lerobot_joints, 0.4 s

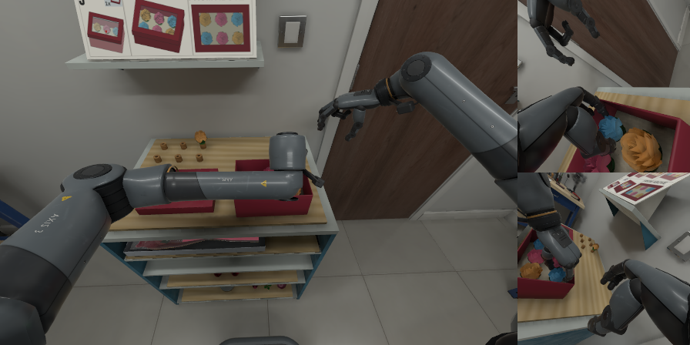R joints 45 68 -23 98 102 -70 -26, 620 -244 200, 9 15 -99, 53 83 17, 66, tips 17 5 123, 27 88 125, 6 88 125, -13 40 66. L joints 71 28 -75 105 29 -77 59, 567 -112 94, 24 15 -96, -84 53 -13, 25, tips 16 -17 124, 26 -73 125, 6 -45 64, -14 -42 57. Torso joints 564. Base. Head -2 45. Camera 132 -3 522, 71 -2 -71, -3 -100 0
{"right_j1.pos": 45.4, "right_j2.pos": 68.3, "right_j3.pos": -22.6, "right_j4.pos": 98.0, "right_j5.pos": 101.9, "right_j6.pos": -69.9, "right_j7.pos": -25.8, "right_grip.pos": 68, "right_thumb_x.pos": 16.5, "right_thumb_y.pos": 5.5, "right_thumb_z.pos": 123.4, "right_index_x.pos": 27.3, "right_index_y.pos": 87.7, "right_index_z.pos": 124.5, "right_middle_x.pos": 5.6, "right_middle_y.pos": 87.6, "right_middle_z.pos": 124.9, "right_ring_x.pos": -13.1, "right_ring_y.pos": 40.4, "right_ring_z.pos": 66.4, "left_j1.pos": 70.9, "left_j2.pos": 28.1, "left_j3.pos": -74.7, "left_j4.pos": 105.0, "left_j5.pos": 28.9, "left_j6.pos": -76.7, "left_j7.pos": 59.4, "left_grip.pos": 26, "left_thumb_x.pos": 15.6, "left_thumb_y.pos": -17.1, "left_thumb_z.pos": 123.7, "left_index_x.pos": 25.9, "left_index_y.pos": -73.3, "left_index_z.pos": 125.2, "left_middle_x.pos": 5.6, "left_middle_y.pos": -44.8, "left_middle_z.pos": 63.7, "left_ring_x.pos": -13.5, "left_ring_y.pos": -42.4, "left_ring_z.pos": 56.8, "t1.pos": 564.3, "forward.pos": 0.0, "left.pos": 0.0, "turn_left.pos": 0.0, "pan.pos": -1.9, "tilt.pos": 45.0}

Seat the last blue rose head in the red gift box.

{"right_j1.pos": 45.4, "right_j2.pos": 68.3, "right_j3.pos": -22.6, "right_j4.pos": 98.0, "right_j5.pos": 101.9, "right_j6.pos": -69.9, "right_j7.pos": -25.8, "right_grip.pos": 68, "right_thumb_x.pos": 16.6, "right_thumb_y.pos": 5.9, "right_thumb_z.pos": 123.4, "right_index_x.pos": 27.3, "right_index_y.pos": 87.3, "right_index_z.pos": 124.5, "right_middle_x.pos": 5.6, "right_middle_y.pos": 87.2, "right_middle_z.pos": 124.8, "right_ring_x.pos": -13.3, "right_ring_y.pos": 40.3, "right_ring_z.pos": 65.9, "left_j1.pos": 70.9, "left_j2.pos": 28.1, "left_j3.pos": -74.7, "left_j4.pos": 105.0, "left_j5.pos": 28.9, "left_j6.pos": -76.7, "left_j7.pos": 59.4, "left_grip.pos": 32, "left_thumb_x.pos": 15.6, "left_thumb_y.pos": -14.2, "left_thumb_z.pos": 123.7, "left_index_x.pos": 26.0, "left_index_y.pos": -77.4, "left_index_z.pos": 125.3, "left_middle_x.pos": 5.6, "left_middle_y.pos": -44.9, "left_middle_z.pos": 63.8, "left_ring_x.pos": -13.3, "left_ring_y.pos": -42.0, "left_ring_z.pos": 57.0, "t1.pos": 564.3, "forward.pos": 0.0, "left.pos": 0.0, "turn_left.pos": 0.0, "pan.pos": -1.9, "tilt.pos": 45.0}
